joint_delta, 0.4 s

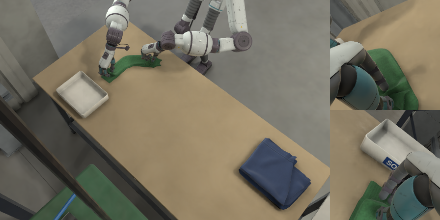R joints 80 12 -53 71 23 -73 41, 920 20 34, 0 -1 -100, 100 6 0, 17, tips 22 39 154, 30 76 155, 6 76 155. L joints 59 44 -41 110 63 -64 -12, 678 136 35, 4 -4 -100, -57 82 -5, 5, tips 21 -40 154, 24 -77 155, 9 -55 90. Torso joints 452. Base. Camera 1520 1111 1677, -34 -35 -88, -68 73 -2

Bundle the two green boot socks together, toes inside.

R505495501484501507494504t500499500i500502500m500502500 L494509504506505502498504t500503500i499497500m500500503
